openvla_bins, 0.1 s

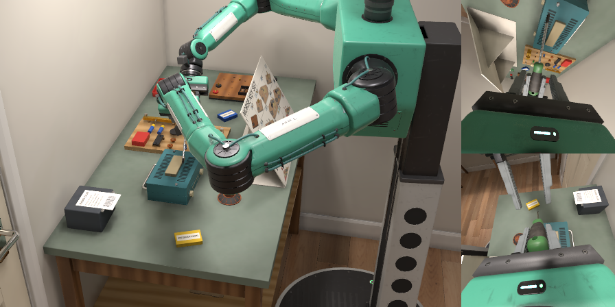R -132 -117 1956, -8 96 -26, -99 -6 9, 33. L -137 -101 1890, 6 32 94, -100 -5 8, 50. Base. Camera 1245, 0 -83 -55

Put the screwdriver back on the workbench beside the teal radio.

128 128 128 128 128 128 53 128 128 128 128 128 128 116 128 128 128
